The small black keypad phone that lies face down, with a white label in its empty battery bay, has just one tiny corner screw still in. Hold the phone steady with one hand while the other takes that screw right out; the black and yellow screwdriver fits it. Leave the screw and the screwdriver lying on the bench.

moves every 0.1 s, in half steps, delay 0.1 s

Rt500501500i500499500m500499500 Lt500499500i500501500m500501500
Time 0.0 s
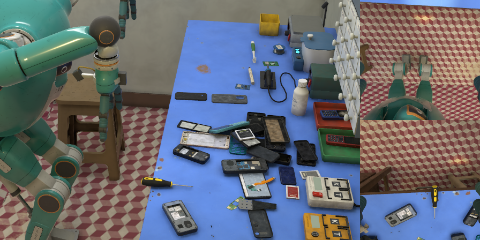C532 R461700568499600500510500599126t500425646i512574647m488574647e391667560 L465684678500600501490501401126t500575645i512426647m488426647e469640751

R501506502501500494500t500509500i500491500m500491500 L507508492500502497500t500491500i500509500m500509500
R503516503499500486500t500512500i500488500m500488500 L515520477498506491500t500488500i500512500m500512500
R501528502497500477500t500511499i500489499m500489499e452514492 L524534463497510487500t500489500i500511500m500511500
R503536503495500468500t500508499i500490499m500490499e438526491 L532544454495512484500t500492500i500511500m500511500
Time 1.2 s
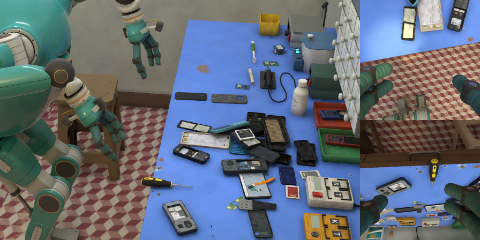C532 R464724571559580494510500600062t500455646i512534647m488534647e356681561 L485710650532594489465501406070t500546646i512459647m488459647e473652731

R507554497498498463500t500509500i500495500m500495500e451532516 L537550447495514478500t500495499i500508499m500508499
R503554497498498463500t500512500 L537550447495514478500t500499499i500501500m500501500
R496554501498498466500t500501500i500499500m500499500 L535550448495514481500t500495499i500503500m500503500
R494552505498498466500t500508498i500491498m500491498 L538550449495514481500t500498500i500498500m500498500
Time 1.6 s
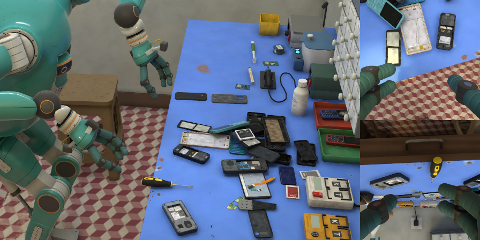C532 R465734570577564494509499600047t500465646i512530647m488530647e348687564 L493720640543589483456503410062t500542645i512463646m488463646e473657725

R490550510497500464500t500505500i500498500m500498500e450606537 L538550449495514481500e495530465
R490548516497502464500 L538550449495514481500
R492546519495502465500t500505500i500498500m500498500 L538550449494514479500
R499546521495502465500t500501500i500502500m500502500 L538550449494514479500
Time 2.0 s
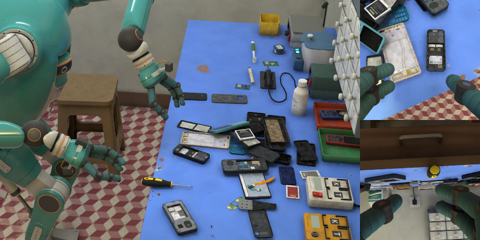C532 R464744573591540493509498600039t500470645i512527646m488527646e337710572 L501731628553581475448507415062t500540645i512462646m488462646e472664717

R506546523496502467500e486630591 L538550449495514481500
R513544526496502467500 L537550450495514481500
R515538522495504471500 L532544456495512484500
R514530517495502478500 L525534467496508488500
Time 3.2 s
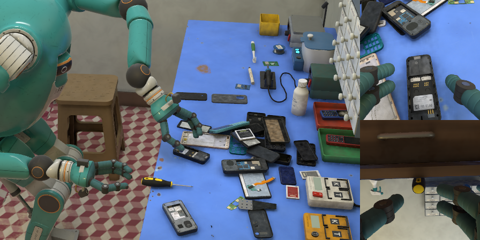C532 R469755580599506489511500599037t500473645i512527646m488527646e337747598 L512746613563568462438514423059t500538645i512463646m488463646e468681705

R535500490t500511497i500491498m500491498e536526500 L503524497500498500500t500489498i500509499m500509499
R539500491t500496501i500502501m500502501e539532504 L503528497t500504501i500498501m500498501
R539500494i500502501m500502501e540528501 L503528497
R535500495500502500500t500493502e536524500 L502524499
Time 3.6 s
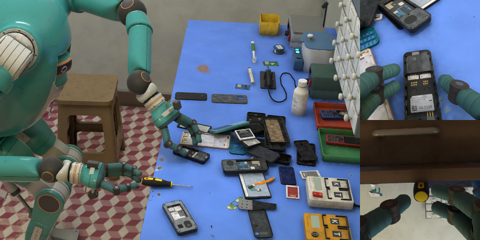C532 R477755578599506489511500599027t500478644i512522646m488522646e344752597 L513751612563568463439515422048t500533645i512467646m488467646e468684704

R527502496t500497501e527518501 L500518500
R516502497e517512502 L500510500
Re506504501
hold
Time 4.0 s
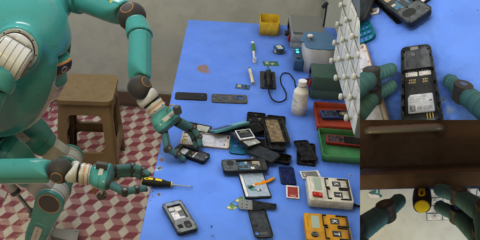C532 R482755577599506488512500599033t500474645i512524646m488524646e350756597 L513755612563568463439514422055t500537645i512465647m488465647e467687703

hold
Lt500499500i500501500m500501500
Rt500509500i500491500m500491500 Lt500491500i500509500m500509500
Rt500503500i500498500m500498500 Lt500496500i500503500m500503500
Rt500513496i500490497m500490497 Lt500486497i500511498m500511498
Rt500505500i500495500m500495500 Lt500475492i500520495m500520495
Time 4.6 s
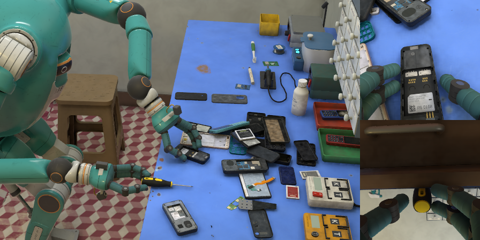C532 R482755577599506488512500599024t500479645i512520646m488520647e350756597 L513755612563568463439514422045t500532646i512469647m488469647e467687703

Rt500503501i500497501m500497501 Lt500500501i500505500m500501500
Rt500496502i500498502m500502501 Lt500496500i500500501m500508499
Rt500505498i500497499m500496498 Lt500486495i500504498m500518495
Rt500517493i500489495m500487495 Lt500475490i500514495m500523493
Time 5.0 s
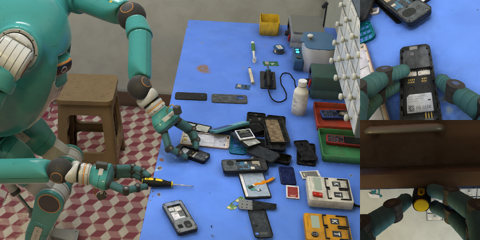C532 R482755577599506488512500599018t500482646i512516647m488519647e350756597 L513755612563568463439514422035t500527645i512479646m488470647e467687703

Rt500524488i500483492m500481492 Lt500478492i500511496m500521494
Rt500517492i500488495m500485495 Li500507498m500524493
Rt500517493i500487495m500484495e501504507 Lt500486496i500500501m500522495
Re504512517 Lt500489497i500497502m500521495
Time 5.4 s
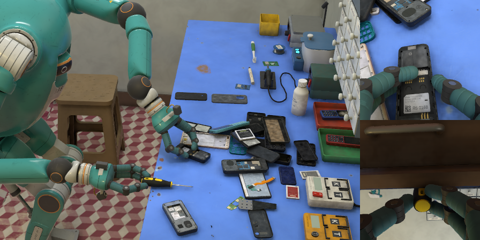C532 R482755577599506488512500599013t500485644i512514646m488517646e350756597 L513755612563568463439514422026t500522644i512490641m488468647e467687703

Rm500484494e506520526 Lt500492498i500495502m500519496
Re508524532 Lt500494499i500494502m500516497
Rt500516493i500488495m500485494e513526538 Lt500496499i500494502m500514497
R500502500t500515494i500489496m500486495e516528546 Lt500496499i500495502m500513498
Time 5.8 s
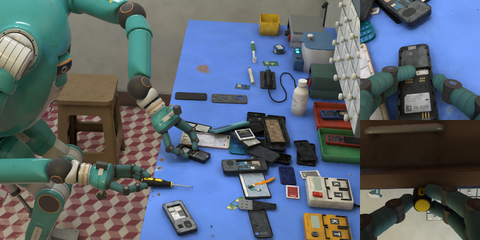C532 R482755577599506488512500599013t500485645i512514646m488517646e352761605 L513755612563568463439514422030t500524645i512485644m488468647e467687703

R500502500t500514494e523532554 Lt500496499i500496501m500511498
R500500500e527532553 Lt500496499
R500490500i500490496m500487495e520520535 Li500498500m500512497
R502480499501498502500t500513494 Lt500494498
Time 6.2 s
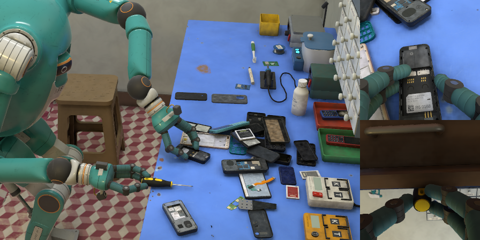C532 R481755577599506488512500599013t500485645i512514646m488517646e357767614 L513755612563568463439514422033t500526645i512481645m488470647e467687703

R501466492500492510500 Lt500493498i500501500m500512497
R502456483498486520500 Lt500490497i500502499m500513497
R505448481497482525500i500491496 Lt500488497i500504499m500514497
R511444481496480527500
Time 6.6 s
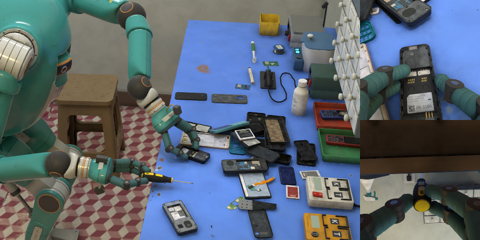C532 R482749576599513494506502600013t500485645i512514646m488517646e359765608 L513755612563568463439514422033t500526645i512481645m488470647e467687703

R513442484494480528500 Lm500515497
R516442487495482529500 Lt500490497m500514497
R519444492495482529500 Lt500492497i500499500m500513497
R522446498494482528500 Lt500494498i500498500m500512497
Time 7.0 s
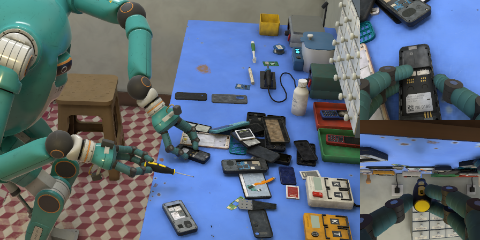C532 R485736572592538509488505599013t500485645i512514646m488517646e369749579 L513755612563568463439514422031t500525645i512484644m488470647e467687703

R525448503493482529500 Li500497501m500511498
R529452507493484529500 Lm500513497
R531456513493484529500 Lt500491498i500501500m500514497
R533460519491484530500 Lt500490497m500515496
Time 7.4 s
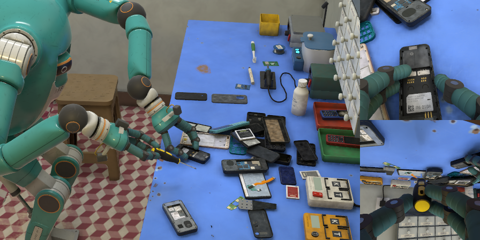C532 R489726573581556517476506597013t500485645i512514646m488517646e379735567 L513755612563568463439514422033t500526645i512482645m488470647e467687703

R537464524489486532500
R540468527488486530500
R541474531490486529500t500515493i500489496m500485494
R539478533490488529500t500514494i500490496m500486494 Lt500491498m500514497
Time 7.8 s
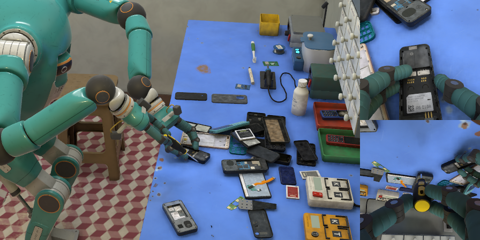C532 R497719578564574520463506593013t500485645i512514646m488517646e395713558 L513755612563568463439514422032t500525645i512483645m488470647e467687703

R535484528490492526500t500516493i500488496m500484494
R531490526490494523500t500518492i500487495m500483493
R531494529491492520500t500517492e579486521 Li500499500m500512497
R536494535490492523500t500513494i500490496m500486494e596502533 Lt500492498m500512498
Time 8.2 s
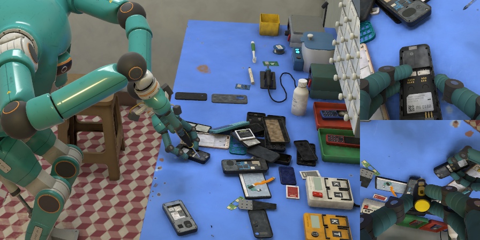C532 R504716584545587517456505590013t500485645i512513646m488517646e411695558 L513755612563568463439514422032t500526645i512483645m488470647e467687703

R541496539487492526500m500487495e606506546
R545496543486492527500i500491497e609492556 Lt500493498
R546500548487490528500t500515493i500490496m500486494e600476561 Lm500513497
R547502549485492530500t500514494e592460567
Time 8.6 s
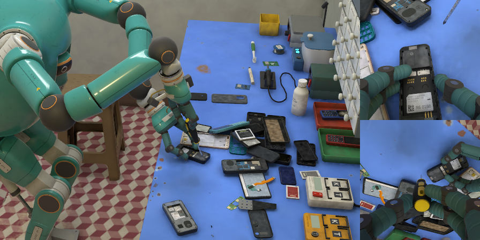C532 R512716591526596511450503587013t500485645i512513646m488516646e433695568 L513755612563568463439514422032t500526645i512482645m488470647e467687703

R547504549485492530500t500515494i500489496m500485494e586456575
R538504541488494523500e565462565
R527504530490496516500t500514494i500490496m500486494e547470552 Lt500492498
R513502516495498509500m500486495e524484530
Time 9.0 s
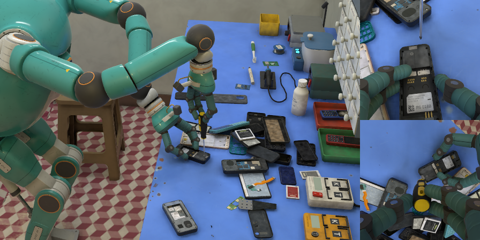C532 R521717601504600503445500583013t500485645i512513646m488516646e451686583 L513755612563568463439514422032t500526645i512482645m488470647e467687703

Re506492508
L500500500
hold
R500502500499504498500t500516493m500485494
